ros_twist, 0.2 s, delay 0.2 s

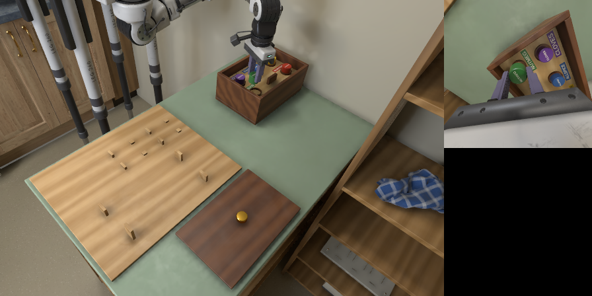R 640 149 166, -1 0 -100, -90 43 0, 35. Base. Camera 1053 -613 770, -37 54 -76, 78 62 7

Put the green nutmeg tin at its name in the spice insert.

twist: {linear: {x: 0.000, y: 0.006, z: -0.060}, angular: {x: 0.00, y: 0.00, z: 0.00}}
gripper: {position: 0.032}
cmd_vel: {linear: {x: 0.000, y: 0.000}, angular: {z: 0.00}}
